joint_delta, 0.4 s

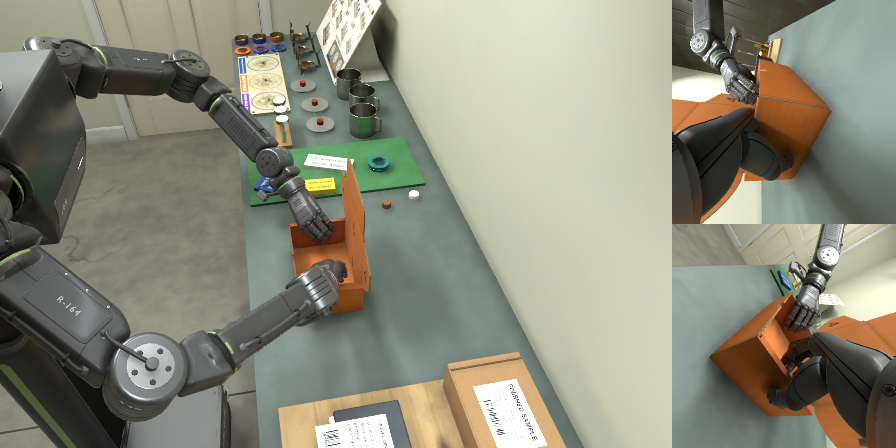R joints 54 38 -74 81 99 -39 -76, 556 -88 56, 34 14 -93, -3 99 14, 32, tips 13 18 104, 17 62 105, 3 64 105, -10 61 102, -23 62 92. L joints 58 43 -93 86 101 -10 -79, 555 103 28, 56 -12 -82, -3 99 -16, 4, tips 10 -33 102, 19 -48 104, 3 -50 104, -11 -52 102, -24 -54 92. Torso joints 830. Base. Camera 493 -759 889, 8 72 -69, 99 -13 -2

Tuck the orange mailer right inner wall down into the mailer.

R531487453495418489572476t501508499i500493499m500495499r500495500l500496500 L480492512486505508472496t505478490i498511495m500507497r500502499l501504499 T499 B500500500
